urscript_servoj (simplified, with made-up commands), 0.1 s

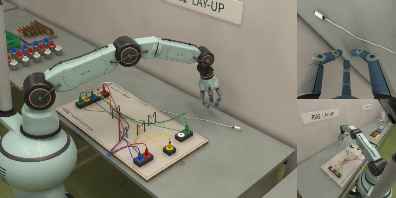R joints 26 60 42 4 58 -133, 664 -324 71, 22 -10 -97, -26 95 -16, 26, tips 0 -21 147, 19 10 147, -18 11 146. Torso joints 291. Base. Camera -599 -1256 1044, 58 63 -52, 73 -68 -1
servoj([0.4503, 1.0518, 0.7356, 0.0615, 1.0072, -2.3200])
rq_move(208)
set_thumb([0.000, -0.021, 0.147])
set_index([0.019, 0.010, 0.147])
set_middle([-0.018, 0.011, 0.146])
set_torso([0.291])
set_base([0.000, 0.000, 0.0000])

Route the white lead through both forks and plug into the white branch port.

servoj([0.4528, 1.0537, 0.7326, 0.0640, 1.0091, -2.3228])
rq_move(207)
set_index([0.018, 0.011, 0.147])
set_middle([-0.019, 0.011, 0.146])
set_base([-0.001, -0.015, 0.0000])
